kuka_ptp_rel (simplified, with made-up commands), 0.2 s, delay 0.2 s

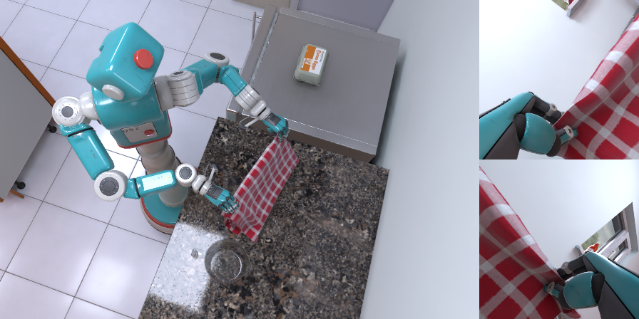R joints 71 -7 -90 84 -15 -49 85, 366 216 1068, 56 49 -68, 51 45 74, 0, tips 10 22 82, 15 32 83, 2 32 83, -9 31 81, -18 30 72. L joints -46 28 66 139 34 -51 30, 208 408 1069, 46 30 -84, -68 -49 -54, 0, tips 11 -16 82, 13 -27 80, 3 -25 81, -8 -28 81, -17 -30 72. Torso joints 441. Camera 614 129 2122, -34 12 -93, 27 96 3

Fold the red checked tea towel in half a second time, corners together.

R: PTP_REL {A1 1.36, A2 -1.60, A3 1.96, A4 -2.58, A5 0.37, A6 0.94, A7 -0.25}
R: GRIP(0.0)
L: PTP_REL {A1 0.22, A2 6.87, A3 2.65, A4 -5.01, A5 4.92, A6 -1.72, A7 -1.24}
